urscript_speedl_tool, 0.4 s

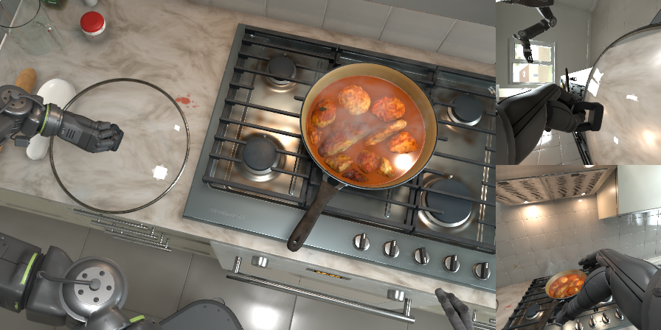R 248 740 4, -50 56 66, 67 -24 71, 81, tips 13 -10 103, 18 89 104, 3 90 105, -11 90 102, -24 88 86. L -290 956 379, 47 77 43, -74 7 67, 0, tips 14 -42 101, 18 -48 104, 5 -42 103, -8 -34 51, -18 -33 46. Camera 1129, 0 95 31, 100 0 0

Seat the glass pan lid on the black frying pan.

speedl(in_tool([0.000, 0.001, 0.002, 0.00, 0.00, 0.00]), a=5) # right
rq_move(0) # right
set_thumb([0.000, 0.000, 0.000]) # right
set_index([0.000, 0.000, 0.000]) # right
set_middle([0.000, 0.000, 0.000]) # right
set_ring([0.000, 0.000, 0.000]) # right
set_little([0.000, 0.000, 0.000]) # right
speedl(in_tool([-0.032, -0.009, -0.025, 0.00, 0.00, 0.00]), a=5) # left
rq_move(255) # left
set_thumb([0.000, 0.000, 0.000]) # left
set_index([0.000, 0.000, 0.000]) # left
set_middle([-0.001, 0.000, 0.003]) # left
set_ring([0.000, 0.000, -0.002]) # left
set_little([-0.001, 0.000, -0.004]) # left
